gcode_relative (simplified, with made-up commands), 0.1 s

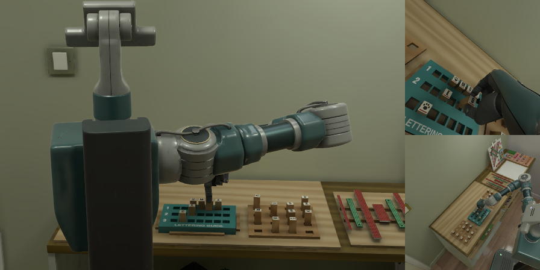R 468 -278 87, -1 0 -100, 97 -23 0, 5, tips 15 32 124, 16 60 125, 6 45 62, -10 42 56, -22 42 51. Base. Camera -1240 45 830, 94 -17 -31, -17 -98 0

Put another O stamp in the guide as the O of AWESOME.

G91 G1 X0.2 Y0.6 Z-6.5 A0.0 B0.0 C0.0 S0.0
